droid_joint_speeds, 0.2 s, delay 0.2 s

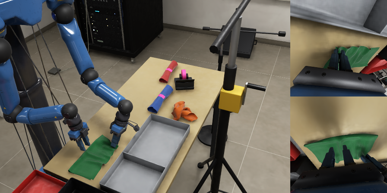R joints -15 -14 121 -3 -97 15, 373 -145 66, 18 0 -98, 1 100 0, 28. L joints -21 18 72 25 -92 -156, 477 -36 22, -18 -38 -91, 9 -93 37, 10. Torso joints 789. Base. Camera 1189 -912 1165, -40 69 -60, 89 46 -6

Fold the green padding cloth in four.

[-0.15, 0.03, -0.04, -0.02, -0.04, 0.15, 0.70, 0.00, 0.00, 0.00, 0.00, 0.00, 0.00, 0.94, 0.000, 0.000, 0.000, 0.00]
